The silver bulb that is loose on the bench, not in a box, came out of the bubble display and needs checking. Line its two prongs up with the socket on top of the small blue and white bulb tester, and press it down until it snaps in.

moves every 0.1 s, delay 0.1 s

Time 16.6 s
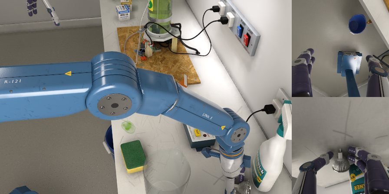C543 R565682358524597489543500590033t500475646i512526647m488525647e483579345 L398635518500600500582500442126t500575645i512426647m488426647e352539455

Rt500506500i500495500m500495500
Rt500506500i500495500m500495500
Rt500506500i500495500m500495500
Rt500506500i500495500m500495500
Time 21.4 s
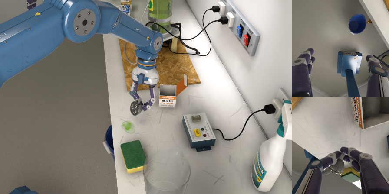C543 R498674431492597476593499463000t500493645i512508646m488513646e457568392 L398635518500600500582500442126t500575645i512426647m488426647e352539455

hold
R493503491
R492508490498496501500
R492514490498492502500
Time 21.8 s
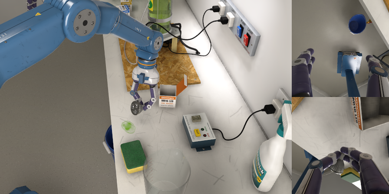C543 R498674432492597476593499464000t500493645i512508646m488513646e457569392 L398635518500600500582500442126t500575645i512426647m488426647e352539455

R492519490498490502500
R491521489499491501500
R491516489499494501500
R492509490
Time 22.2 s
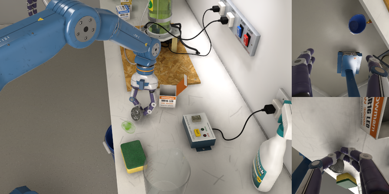C543 R498681431494597475597499476000t500493645i512508646m488513646e457573393 L398635518500600500582500442126t500575645i512426647m488426647e352539455

R493504491
hold
hold
hold
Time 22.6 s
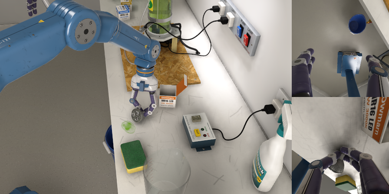C543 R498682432495597475597499477000t500493645i512508646m488513646e457575393 L398635518500600500582500442126t500575645i512426647m488426647e352539455

R491503489t500503498i500501500m500495498
R491504488t500501500i500501500m500499500
Rt500498500i500502500m500502500
Rt500496500i500505500m500504500
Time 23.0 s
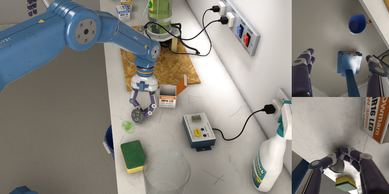C543 R498682431495597475597499477001t500492645i512508645m488514647e457575393 L398635518500600500582500442126t500575645i512426647m488426647e352539455

Rt500486500i500513501m500510500
R491502489t500474500i500523501m500523499
R492496491t500471500i500529501m500526500
R493489493500501501500i500521501m500516500
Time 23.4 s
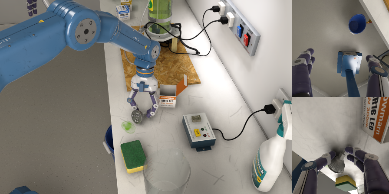C543 R498682431495597475597499477035t500474646i512524646m488529647e457575393 L398635518500600500582500442126t500575645i512426647m488426647e352539455

R496482495504504499500i500511500
R498479495509508497500
R497480494512510497500t500499500
R496483493513511497500
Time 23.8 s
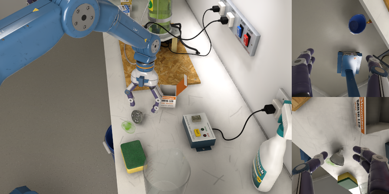C543 R499674432496599484595499470063t500459645i512539647m488540647e457565391 L398635518500600499582500442126t500575645i512426647m488426647e352539455

R498485495513512497500
R499486496513512497500
R498488495513513498500
R497489494512513498500
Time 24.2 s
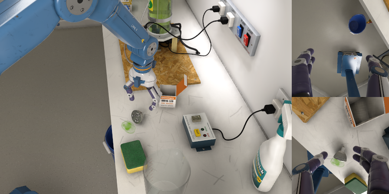C543 R498669432499600504589502455064t500459645i512540647m488540647e459552384 L398635518500600499582500442126t500575645i512426647m488426647e352539455

R497491492512513498500
R497492492512514498500
R496494491512514499500
R495495490511514499500
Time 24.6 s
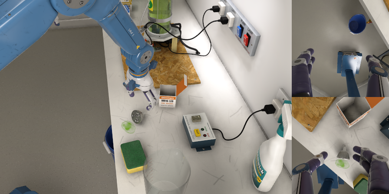C543 R497666430504598521579510440064t500459645i512540647m488540647e461544376 L398635518500600499582500442126t500575645i512426647m488426647e352539455

R495495488511514499500
R495495488510514499500
R496496489508511500500
R497498491506508499500
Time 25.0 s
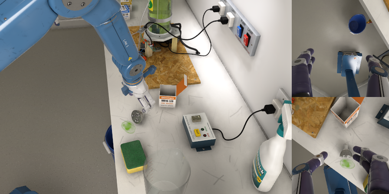C543 R495664427510593535566520428064t500459645i512540647m488540647e464540367 L398635518500600499582500442126t500575645i512426647m488426647e352539455

R499498493503505499500
hold
hold
R500497497
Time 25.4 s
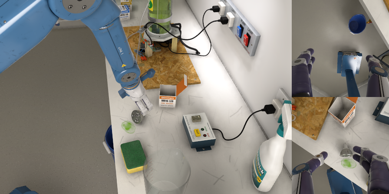C543 R494665426512592538562523425064t500459645i512540647m488540647e466540364 L398635518500600500582500442126t500575645i512426647m488426647e352539455

hold
hold
hold
hold
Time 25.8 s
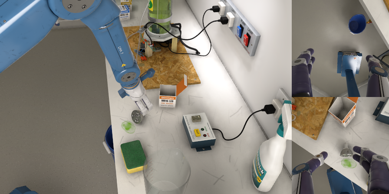C543 R494665426512592538562523425064t500459645i512540647m488540647e465539365 L398635518500600500582500442126t500575645i512426647m488426647e352539455

R501497496
R502497496
hold
hold
hold
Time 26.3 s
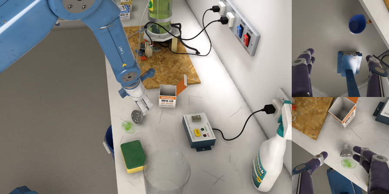C543 R494665427512592538562523425064t500459645i512540647m488540647e466540365 L398635518500600500582500442126t500575645i512426647m488426647e352539455

R497498493500501496500
R494499490500501491500
R489502488500502486500
R487504486501502483500
